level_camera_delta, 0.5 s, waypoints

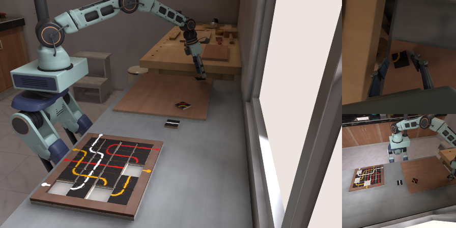R 180 514 1543, 33 94 8, 25 0 -97, 70. Base. Camera 573, 1 45 89, 100 -2 0

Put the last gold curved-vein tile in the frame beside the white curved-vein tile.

R499516498 B500500500
